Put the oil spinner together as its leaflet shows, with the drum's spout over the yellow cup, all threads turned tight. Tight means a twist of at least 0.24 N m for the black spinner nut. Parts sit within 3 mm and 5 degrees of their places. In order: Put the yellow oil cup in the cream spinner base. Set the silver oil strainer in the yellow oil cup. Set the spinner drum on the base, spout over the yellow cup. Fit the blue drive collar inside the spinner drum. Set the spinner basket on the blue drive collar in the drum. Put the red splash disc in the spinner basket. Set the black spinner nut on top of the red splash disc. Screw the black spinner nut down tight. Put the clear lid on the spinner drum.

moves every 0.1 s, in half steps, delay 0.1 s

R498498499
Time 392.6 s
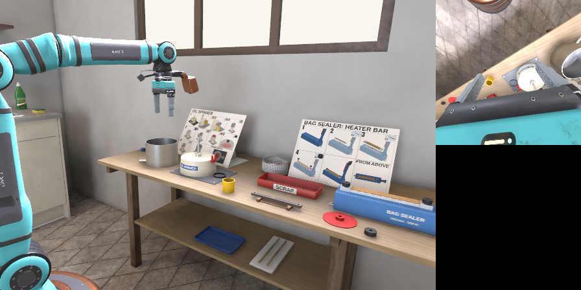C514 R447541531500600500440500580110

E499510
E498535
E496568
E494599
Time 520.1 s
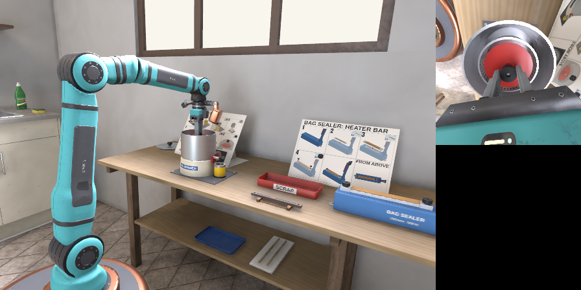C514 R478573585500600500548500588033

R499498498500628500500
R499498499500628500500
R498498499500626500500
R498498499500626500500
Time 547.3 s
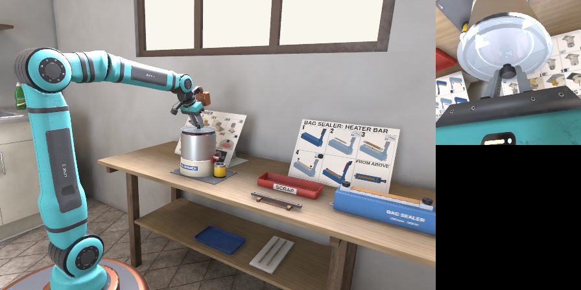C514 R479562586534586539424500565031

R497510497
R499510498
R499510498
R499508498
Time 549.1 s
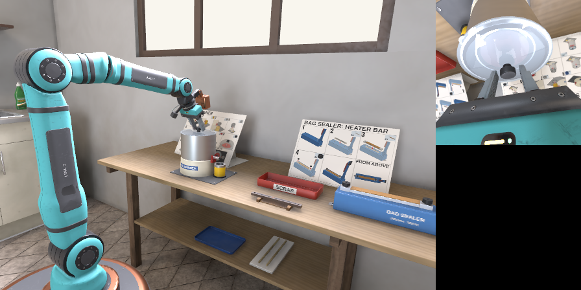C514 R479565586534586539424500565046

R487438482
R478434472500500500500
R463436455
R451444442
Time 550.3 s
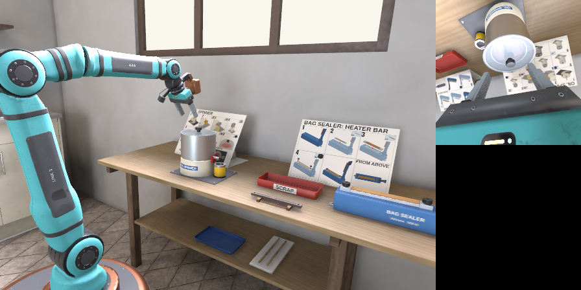C514 R468547573534586539425500566080

hold
hold
hold
hold
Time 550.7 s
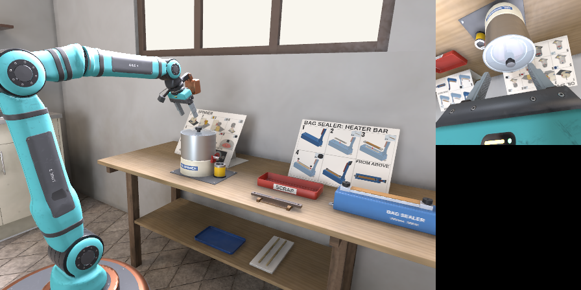C514 R468547573534586539425500566080

hold
hold
hold
hold
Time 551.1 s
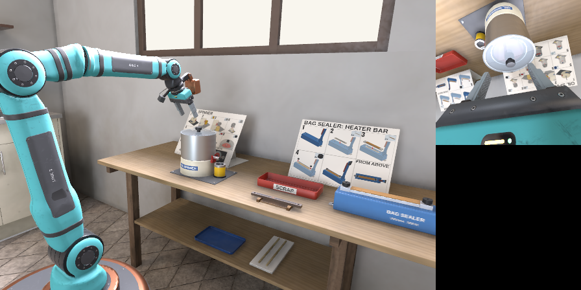C514 R468547573534586539425500566080

done
